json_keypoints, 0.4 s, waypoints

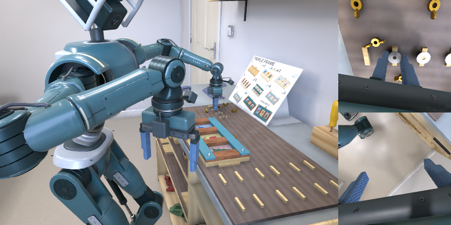R 300 -331 194, 0 0 -100, 94 -34 0, 110. L 451 474 32, 0 0 -100, 12 -99 0, 25. Base. Camera 368 -844 515, -12 92 -36, 99 12 -2
{"right": {"points": [299.6, -331.1, 314.1, 238.5, -308.2, 194.3, 360.5, -352.9, 194.0]}, "left": {"points": [451.6, 473.9, 151.7, 454.0, 452.0, 31.6, 448.6, 496.3, 31.7]}, "base": [0.0, 0.0, 0.000]}

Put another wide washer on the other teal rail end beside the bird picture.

{"right": {"points": [300.2, -331.0, 314.1, 238.5, -308.2, 194.6, 360.6, -352.9, 193.7]}, "left": {"points": [449.0, 460.3, 198.3, 451.5, 440.8, 78.2, 446.3, 480.4, 78.3]}}
